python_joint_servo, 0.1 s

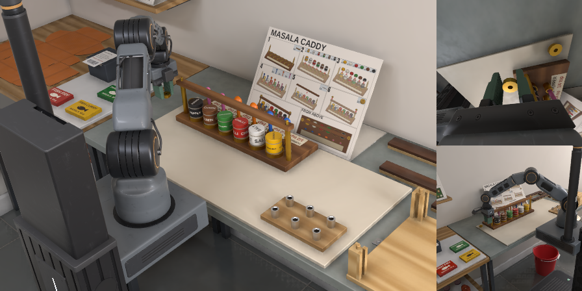R joints -43 47 74 0 59 -42, 470 384 107, 1 0 -100, 100 -8 1, 27. Torso joints 504. Base. Camera -656 -1101 1096, 56 62 -55, 70 -71 -9
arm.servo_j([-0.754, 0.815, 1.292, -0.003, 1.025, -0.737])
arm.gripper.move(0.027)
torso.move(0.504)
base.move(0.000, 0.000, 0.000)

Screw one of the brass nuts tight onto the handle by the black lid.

arm.servo_j([-0.746, 0.758, 1.282, -0.002, 1.092, -0.920])
arm.gripper.move(0.000)
